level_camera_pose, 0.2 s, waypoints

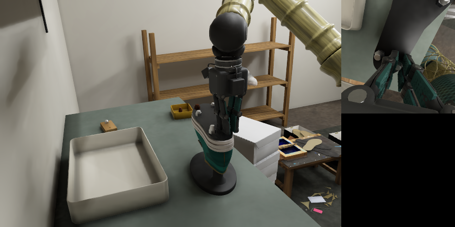R 126 313 681, 0 100 1, 94 0 33, 11. Base. Camera 517, -2 37 93, 100 7 0
R532578420500600501594500533011 B500500500

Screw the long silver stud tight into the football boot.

R532578420501600501594499535023
